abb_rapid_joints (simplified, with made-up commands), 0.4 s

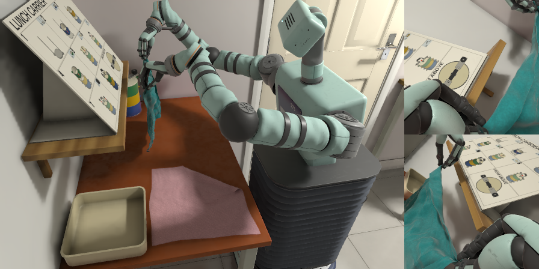R joints 71 64 1 74 128 -115 5, 596 -364 326, 23 16 -96, 60 76 27, 0, tips 13 31 106, 18 42 106, 4 40 107. L joints 115 33 -68 90 71 -80 81, 595 -110 325, 46 -10 -88, -75 48 -45, 0, tips 13 -31 105, 18 -43 105, 4 -41 107. Torso joints 174. Base. Camera 574 759 753, -15 -79 -59, -98 18 1
T_ROB_R: MoveAbsJ [70.5,63.8,1.3,73.5,127.7,-115.2,5.0], v10, fine, tool0;
T_ROB_R: g_MoveTo 0.0;
T_ROB_R: Set_thumb [13.4,30.6,105.9];
T_ROB_R: Set_index [18.1,42.1,105.5];
T_ROB_R: Set_middle [3.9,40.5,106.8];
T_ROB_L: MoveAbsJ [115.3,33.0,-67.9,90.1,71.0,-79.5,81.1], v10, fine, tool0;
T_ROB_L: g_MoveTo 0.0;
T_ROB_L: Set_thumb [13.1,-30.9,105.3];
T_ROB_L: Set_index [18.4,-43.3,105.4];
T_ROB_L: Set_middle [3.9,-41.0,106.6];
Set_torso [174.3];
Set_base [0.0,0.0,0.0];

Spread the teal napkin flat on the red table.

T_ROB_R: MoveAbsJ [62.6,63.6,4.9,78.3,126.7,-112.1,2.7], v100, fine, tool0;
T_ROB_R: Set_thumb [13.6,41.3,102.9];
T_ROB_R: Set_index [17.2,36.0,103.8];
T_ROB_R: Set_middle [4.1,35.3,104.0];
T_ROB_L: MoveAbsJ [111.8,35.2,-68.7,95.3,69.7,-80.0,84.3], v100, fine, tool0;
T_ROB_L: Set_thumb [13.1,-40.2,102.6];
T_ROB_L: Set_index [18.0,-38.6,104.3];
T_ROB_L: Set_middle [4.1,-36.2,104.0];
Set_base [-0.2,0.1,0.0];
